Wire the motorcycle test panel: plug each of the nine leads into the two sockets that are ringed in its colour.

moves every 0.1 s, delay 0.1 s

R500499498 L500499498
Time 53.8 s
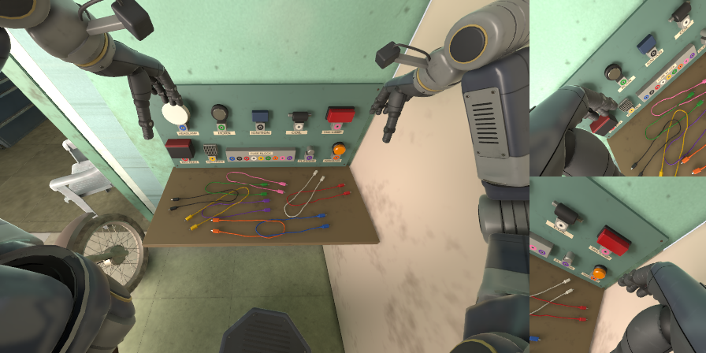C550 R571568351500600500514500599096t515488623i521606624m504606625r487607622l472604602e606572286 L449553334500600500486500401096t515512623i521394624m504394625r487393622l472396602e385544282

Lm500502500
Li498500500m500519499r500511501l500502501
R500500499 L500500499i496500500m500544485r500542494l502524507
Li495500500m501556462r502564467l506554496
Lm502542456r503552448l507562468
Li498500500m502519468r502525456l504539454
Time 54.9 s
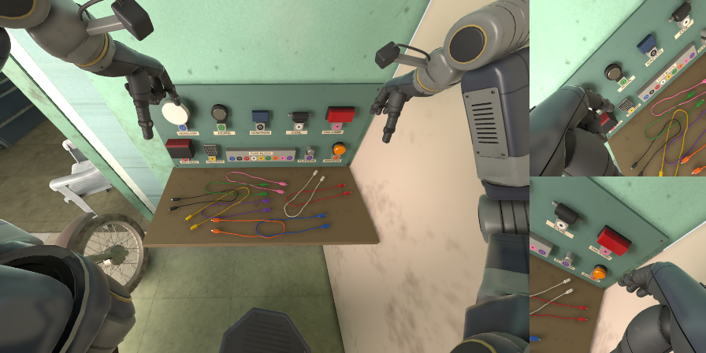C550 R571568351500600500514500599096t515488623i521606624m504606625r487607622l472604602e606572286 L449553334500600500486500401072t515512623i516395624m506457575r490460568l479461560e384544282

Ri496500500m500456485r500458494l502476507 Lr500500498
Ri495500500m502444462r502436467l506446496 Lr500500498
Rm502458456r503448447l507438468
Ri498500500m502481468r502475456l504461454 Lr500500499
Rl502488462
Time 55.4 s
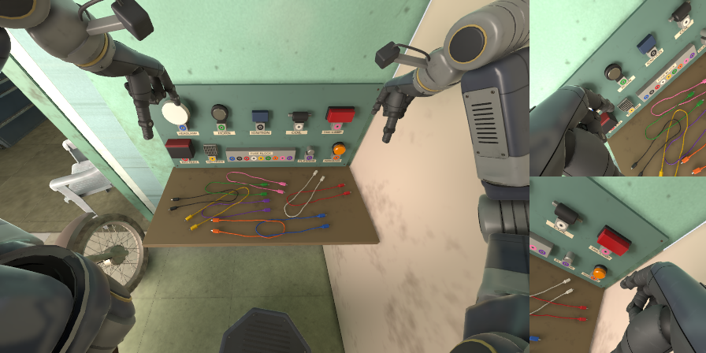C550 R571568351500600500514500599072t515488623i516604624m506545586r490540581l478542588e606572286 L449553334500600500486500401072t515512623i516395624m506456574r490460566l479461560e384544282

Rm500499493
Rm500500495r500501495l501501494
Rr500500498l500500498 L500502498499500498500
Rr500500498 L498506497498500496500e495506493
Rr500500498 L496514496495499491500e490512485
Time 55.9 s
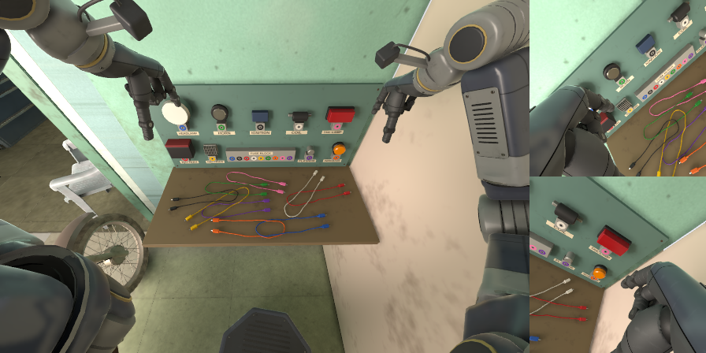C550 R571568351500600500514500599072t515488623i516605624m506544574r490539568l479539560e606572286 L449554334502600499486499401072t515512623i516395624m506456574r490460566l479461560e384545282

Rr500500498 L494523496492499486500e489525485
Rr500501499 L494531497490499481500e489542486
Rr500501499 L496538498488498478500
L499541497486498476500
L503541497486498476500
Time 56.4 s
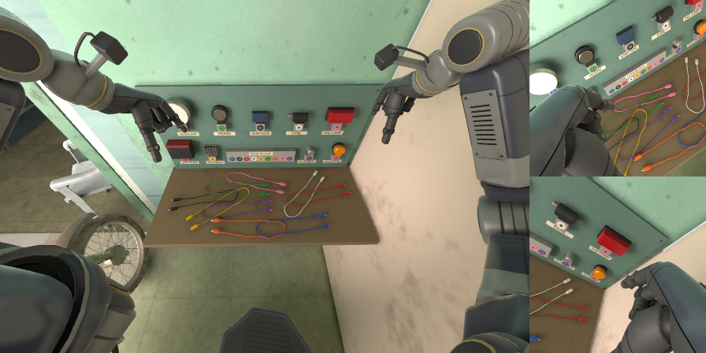C550 R571569351500600500514500599072t515488623i516605624m506544574r490540566l478539560e607572286 L448570333534592482486486402072t515512623i516395624m506456574r490460566l479461560e380562274

L508539495487498476500
L511538492487498476500e511554481
L515537491487498476500e517554482
L518535489487498476500e526556483
L520531489488498478500
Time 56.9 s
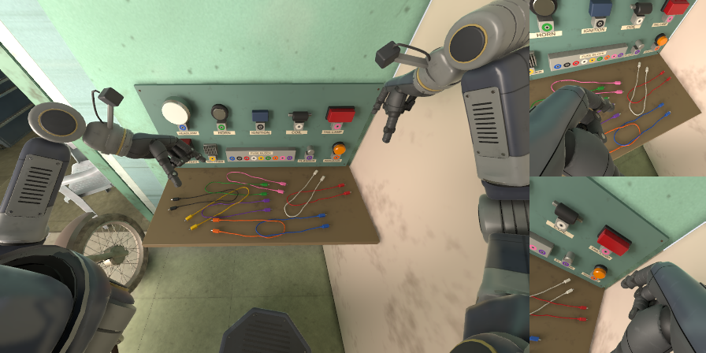C550 R571568351500600500514500599072t515488623i516605624m506544574r490540566l478539560e606572286 L455589329571560463478469407072t515512623i516395624m506456574r490460566l479461560e385593265

L519526490489499481500
L516519491492499485500
L511512493495499490500
L506506496497500495500
hold
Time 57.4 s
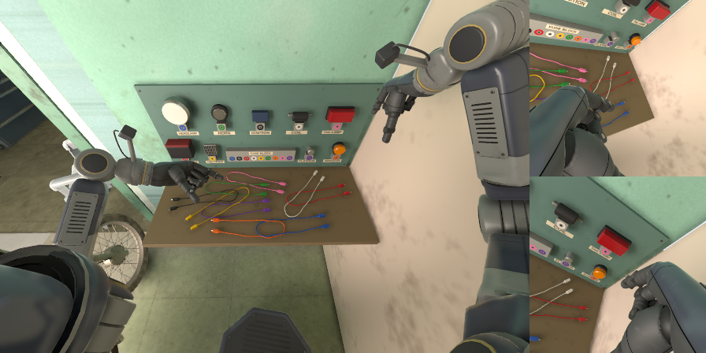C550 R571568351500600500514500599072t515488623i516605624m506544574r490540566l478539560e606572286 L464599325585531458470463412072t515512623i516395624m506456574r490460566l479461560e398614256

hold
hold
hold
L500499498
L500499497
hold
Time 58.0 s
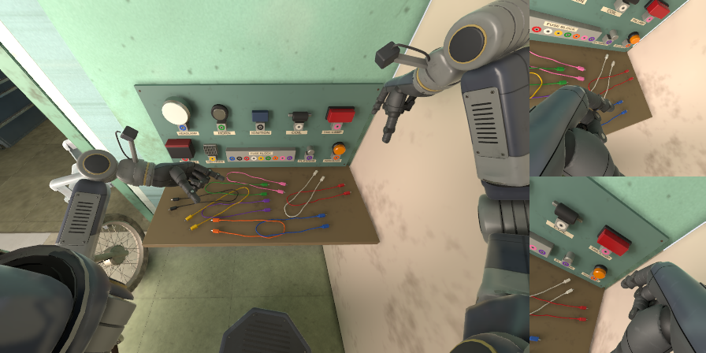C550 R571568351500600500514500599072t515488623i516605624m506544574r490540566l478539560e606572286 L464600325585530457470462413072t515512623i516395624m506456574r490460566l479461560e399614256

hold
hold
B502503501
B509509504
B517518508
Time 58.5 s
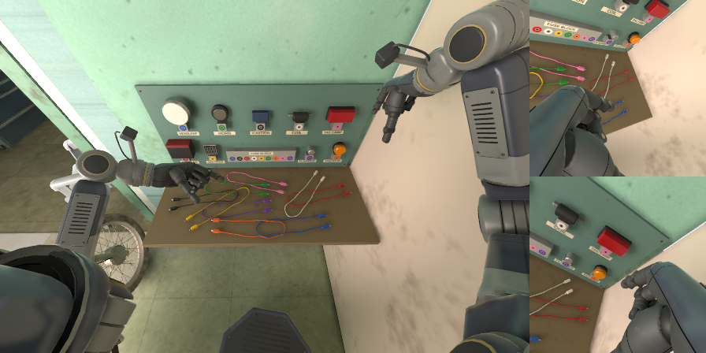C550 R571568351500600500514500599072t515488623i516605624m506544574r490540566l478539560e606572286 L464599324585530457470462413072t515512623i516395624m506456574r490460566l479461560e399614256

B525527512
B532535515
B538541518
L497500501 B542545520
B543547521
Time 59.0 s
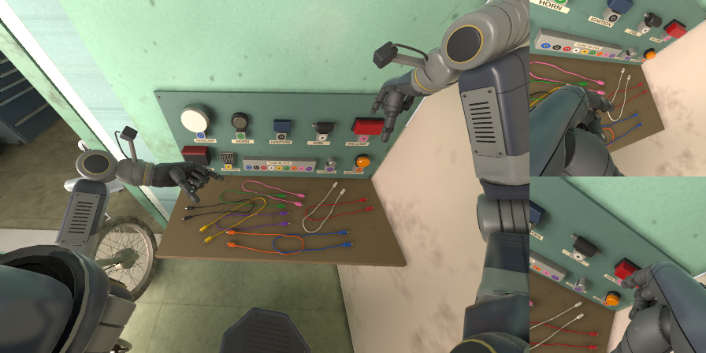C550 R570568351500600500514500599072t515488623i516605624m506544574r490540566l478539560e608572283 L463600325585530457470462413072t515512623i516395624m506456574r490460566l479461560e401614254

B543548521
B541546520
B538542518
B533536516
L502499497 B527529513
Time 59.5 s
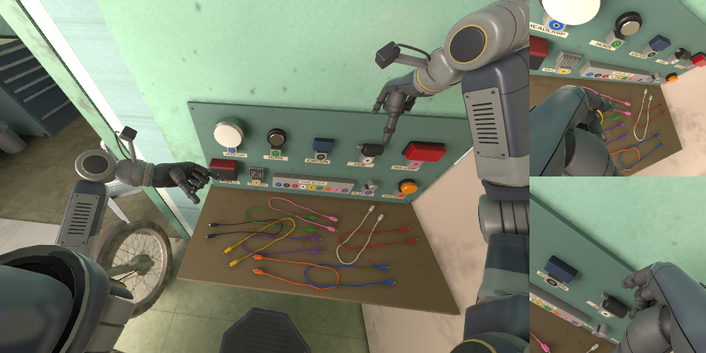C550 R571568350500600500514500599072t515488623i516605624m506544574r490540566l478539560e609572282 L464600324585530457470462413072t515512623i516395624m506456574r490460566l479461560e402614253

B519521510
R505499495 B511512505
hold
hold
hold
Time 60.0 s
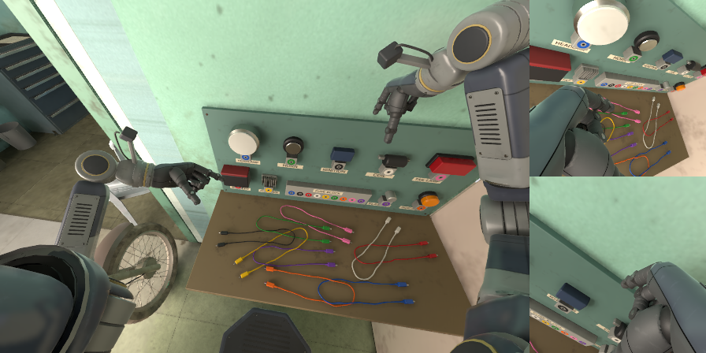C550 R572568350500600500514500599072t515488623i516605624m506544574r490540566l478539560e608572285 L465599323585530457470462413072t515512623i516395624m506456574r490460566l479461560e400614254

hold
hold
hold
hold
hold
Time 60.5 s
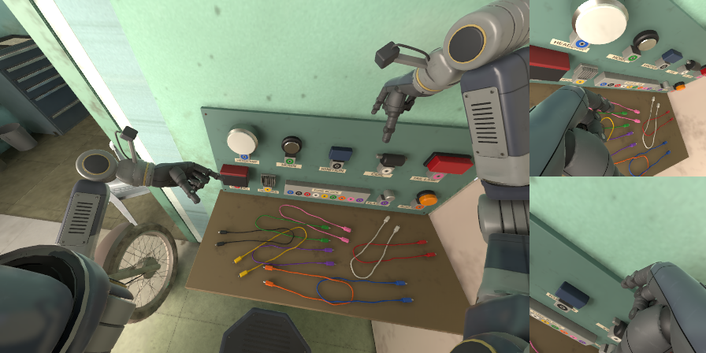C550 R571568351500600500514500599072t515488623i516605624m506544574r490540566l478539560e607572286 L464600324585530457470462413072t515512623i516395624m506456574r490460566l479461560e399614255

hold
hold
R501501499 L501501499
R500507500e499507501 L500507500e500507502
R499515499e499515501 L499515500e499515502
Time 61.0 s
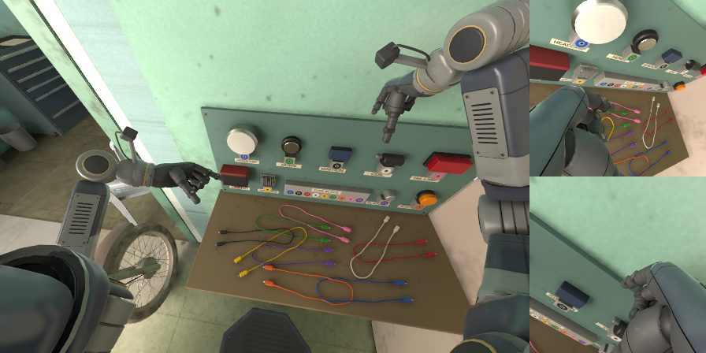C550 R571568351500600500514500599072t515488623i516605624m506544574r490540566l478539560e606572286 L464600324585530457470462413072t515512623i516395624m506456574r490460566l479461560e399614256

R499519499e499519501 L500518499e499519502
R500516499e500516501 L500515498e499516501
R501509498e500510501 L500509498e499510501
hold
R500499498
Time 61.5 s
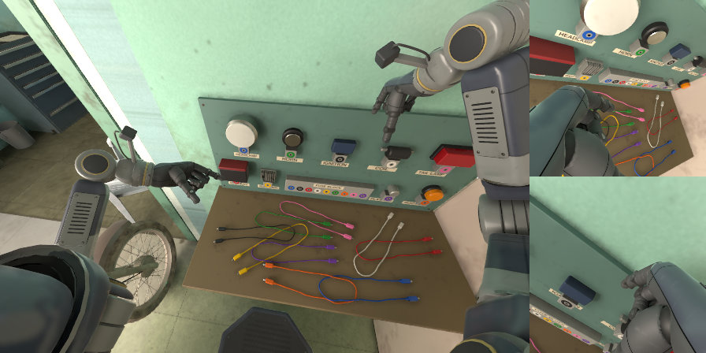C550 R571568351500600500514500599072t515488623i516605624m506544574r490540566l478539560e606572286 L464599324585530457470462413072t515512623i516395624m506456574r490460566l479461560e399614256

hold
hold
Rt500501500i500499500
R496504498t500509501i499491501e501500499
R491509497500500501500t500511501i500489501e502502497
R483515496500499503500t500514500i500485497e504501495
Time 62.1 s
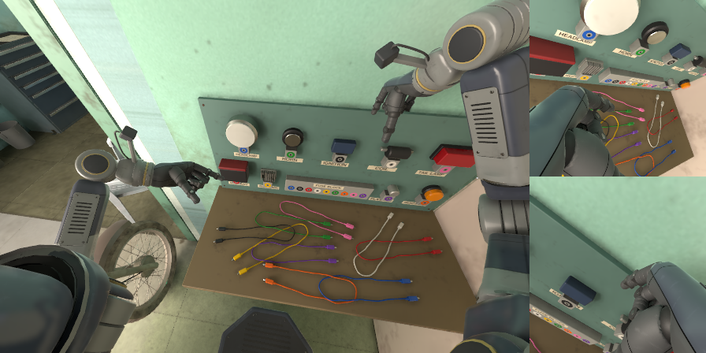C550 R570568351500600500514500599068t515490624i515602624m506544574r490540566l478539560e606572286 L464599324585530457470462413072t515512623i516395624m506456574r490460566l479461560e399614256

R476522495499499504500t500512494i500486490e504503495
R470529494499499504500t500513487i501485483e500509498
R465533494499499504500t501512484i501489486
R463535495499499505500t501511488i500497493
R463535495499499505500t500506493i500497498
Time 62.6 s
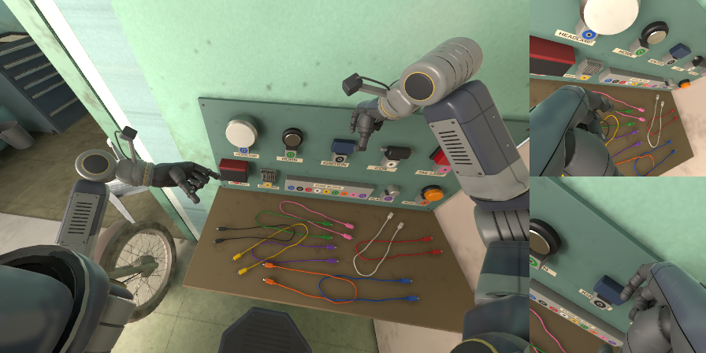C550 R556582349494600498513503599034t516512613i516578609m506544574r490540566l478539560e606576285 L464599324585530457470462413072t515512623i516395624m506456574r490460566l479461560e399614256

R464535494500499505500
R464535493500499505500t500502499i500498499
R465535493499499505500t501507499i501494498m500500498r500500498l501500498e486522500
R465535494499499505500t500502500i500498500m501500500r501500500l501500500e486521499
R464535494499499505500t500506499i501493499m500500498r500500498l500500498e484522499
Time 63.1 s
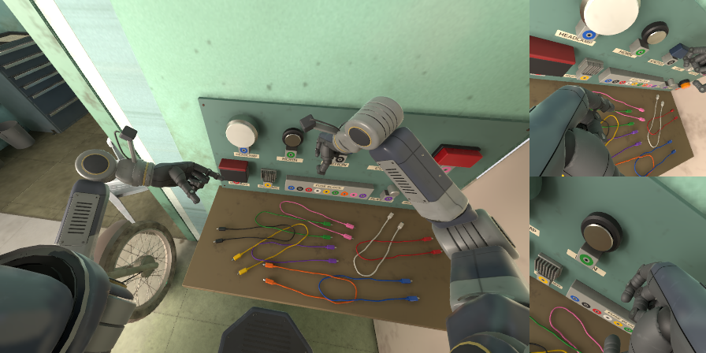C550 R536601346485599496510505599024t516520606i516574607m506544574r490540566l479539559e599590286 L464599324585530457470462413072t515512623i516395624m506456574r490460566l479461560e399614256

R464536494499499505500t500497500i500503501m500500501r500500501l500500501e480527497
R465536495499499505500e479527495
R465536494499499505500t500496501e481524495
R465535494500499505500e483520495
R465535494500499505500e483518494
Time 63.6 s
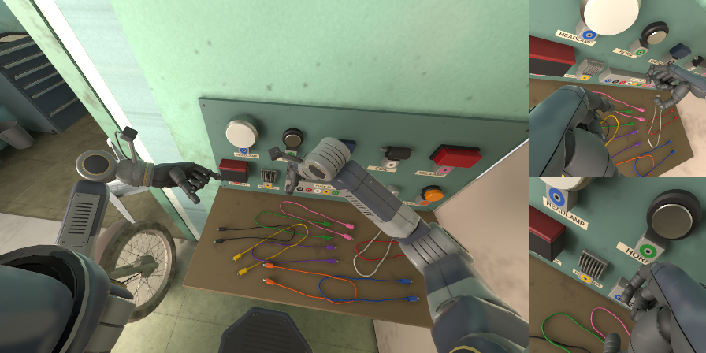C550 R516621343476597494508509599024t516520606i517574607m506544574r490540566l479539559e589603284 L464600324585530457470462413072t515512623i516395624m506456574r490460566l479461560e399614256

R466536495499499505500e482517494
R466537494499499505500e482516494
R466536494500499505500e483515494
R466536495500499505500e482513495
R467537495499499505500e481512496
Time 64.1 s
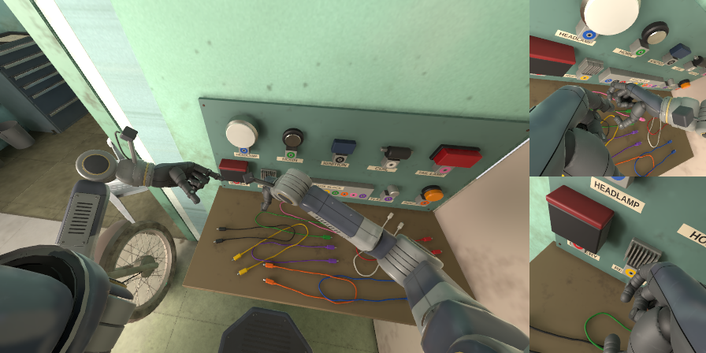C550 R496641341467594492505511599025t516519607i517575607m506544574r490540566l479539560e579612281 L464600324585530457470462413072t515512623i516395624m506456574r490460566l479461560e399614256

R467537495499499505500e481510496
R467537495500499506500e481509497
R468538495500499506500e480508497
R469539495500499505500e478506498
R470538496500500505500e477504500
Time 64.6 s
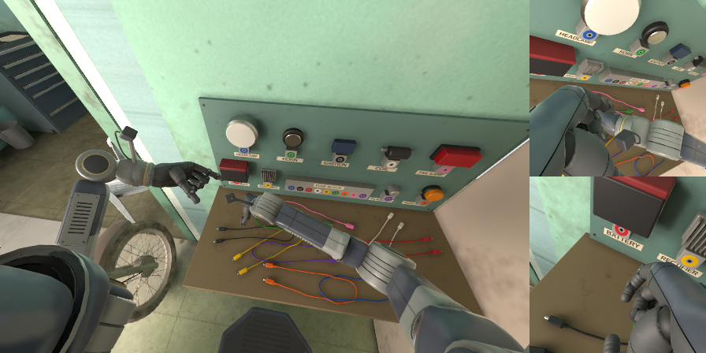C550 R477662338459590489501513599025t516519607i517575607m506544574r490540566l479539560e568617280 L464600324585530457470462413072t515512623i516395624m506456574r490460566l479461560e399614256

R474535497500500505500
R479530497499499504500
R487521498500500503500
R493513500500500502500
R497506499
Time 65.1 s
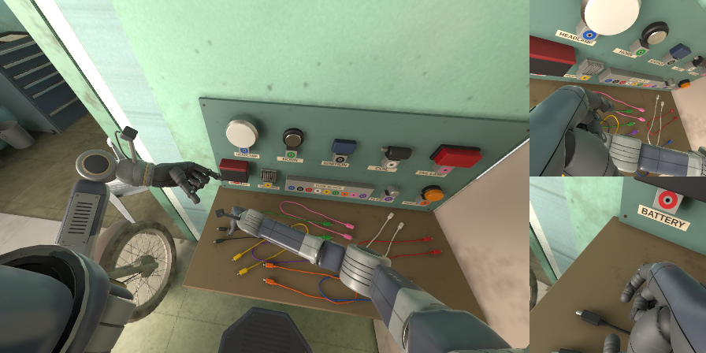C550 R464680337453587487499514599025t516519607i517575607m506544574r490540566l479539560e558619279 L464600324585530457470462413072t515512623i516395624m506456574r490460566l479461560e400614256

hold
hold
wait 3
R501498499
hold
hold
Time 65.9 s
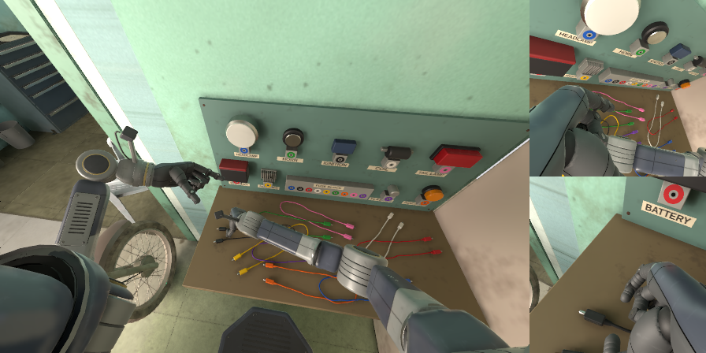C550 R463681337452587487499514599025t516519607i517575607m506544574r490540566l479539560e556619279 L464600324585530457470462413072t515512623i516395624m506456574r490460566l479461560e400614256

hold
R496503499501501501500t501504500i500495500
R491507499501502501500
R487511498500503500500i500495500
R486512498500503500500i501495500
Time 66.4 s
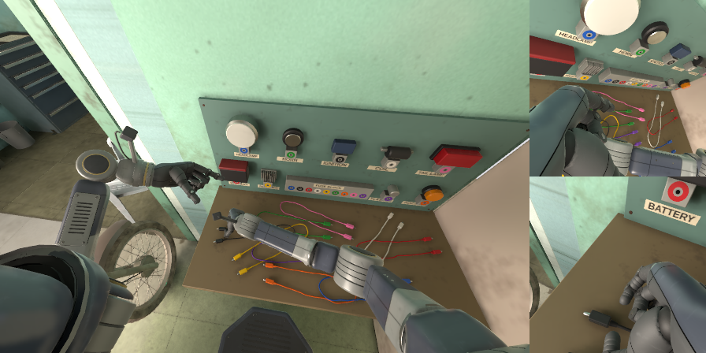C550 R460684337451586488500514599019t517522607i517570607m506544574r490540566l479539560e554619279 L464600324585530457470462413072t515512623i516395624m506456574r490460566l479461560e399614256

R490512499t500503500i501495501
R496511499i500495500
R499508499t500503500i500495500
R500505499t500503500i500495500
Rt500504500i500495500
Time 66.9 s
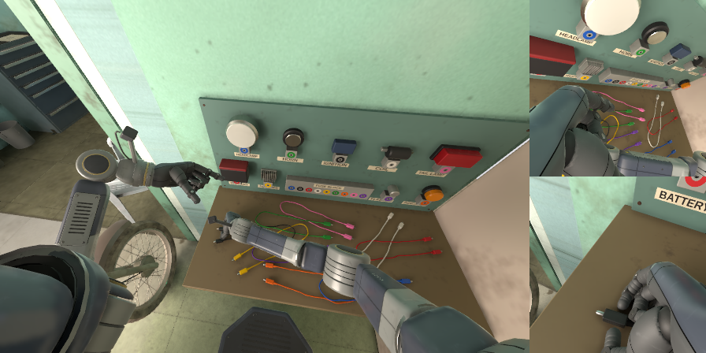C550 R456689337451586489502514599013t517526607i518564608m506544574r490540566l479539560e547618280 L464600324585530457470462413072t515512623i516395624m506456574r490460566l479461560e400614256

R501502498t500504500i501495500
Rt500504500i501495500
Rt500504500i501495500
Rt499504500i500495500
Rt500504498i501495497
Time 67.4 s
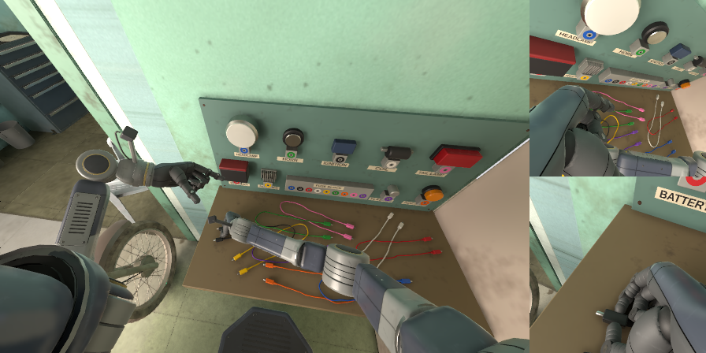C550 R456689337451586489502514599004t518531607i519557609m506544574r490540566l479539560e547618280 L464600324585530457470462413072t515512623i516395624m506456574r490460566l479461560e400614256

Rt501516491i503485489m500500498r500500498l500500498
Rt503525483i506476480m500500497r500500497l501500497
Rt503526482i506475478m500500497
Rm500500497r500500497l501501497
Rt503527481i507474477m500500497r500500497
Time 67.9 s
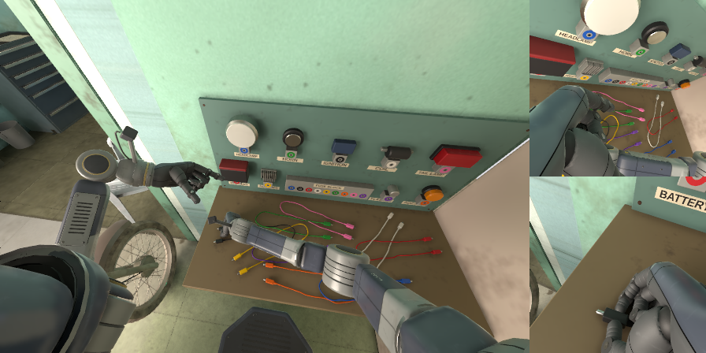C550 R456690337451586489502514599002t520533606i519557608m506544571r490540563l479539557e547618280 L464600324585530457470462413072t515512623i516395624m506456574r490460566l479461560e400614256

Rm500500497l500500498
Rt501526480m500500497r500500497l500500498
hold
Rm500500497r500501497l500501498
R501499499
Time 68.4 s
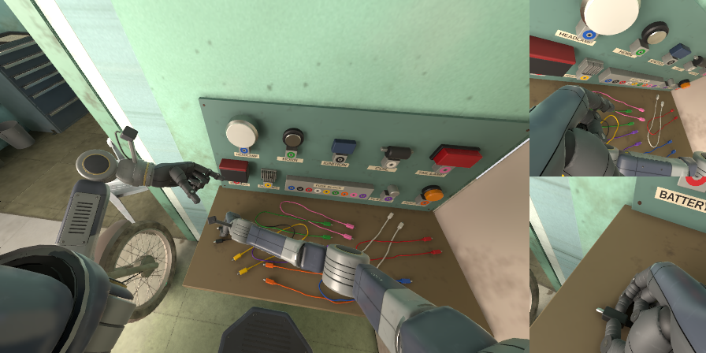C550 R456690337451586489502513599001t521534607i518557608m506544567r490540559l479540554e547618280 L464600324585530457470462413072t515512623i516395624m506456574r490460566l479461560e399614256

R501497498i507473476m500500497l500501498
R501491496500501500500t500524482i506474478m500501498r500501498
R500485491501503500500t500521485i506477481m500501497l500501498e506501499
R499482481502506499500t499517488i505480485r500501497l500501498
R497481471502509499500t498512491i504484488m500501498
